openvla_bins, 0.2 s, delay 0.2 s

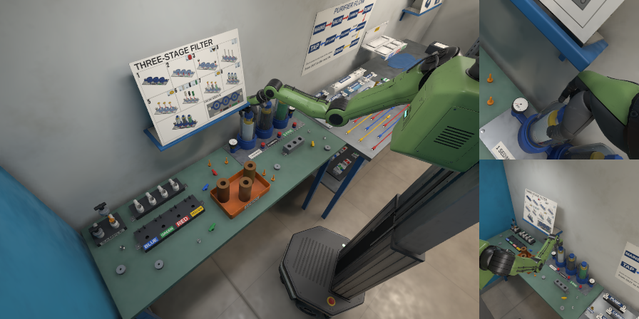R 41 -211 1215, -3 64 77, -86 -41 30, 34, tips 15 14 124, 15 81 125, 6 44 74, -10 40 66. Base. Camera 1010, 3 -64 -77

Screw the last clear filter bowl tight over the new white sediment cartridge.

128 127 129 149 116 99 82 128 126 128 128 129 128 128 128 128 128 128 128 128 128 128
